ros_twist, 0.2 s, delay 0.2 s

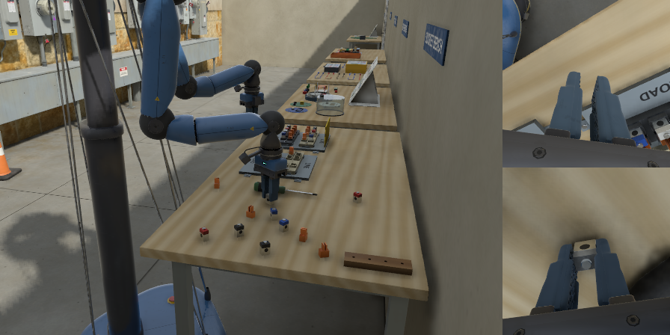R 334 -278 28, 0 0 -100, -32 95 0, 21. L 500 339 97, 0 1 -100, 97 26 0, 14. Base. Camera -138 -1402 564, 32 88 -34, 94 -34 0

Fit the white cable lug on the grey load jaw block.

right_twist: {linear: {x: 0.035, y: 0.092, z: 0.119}, angular: {x: 0.00, y: 0.00, z: -0.26}}
right_gripper: {position: 0.000}
left_twist: {linear: {x: 0.000, y: 0.000, z: 0.000}, angular: {x: 0.00, y: 0.00, z: 0.00}}
left_gripper: {position: 0.014}
cmd_vel: {linear: {x: 0.000, y: 0.000}, angular: {z: 0.00}}
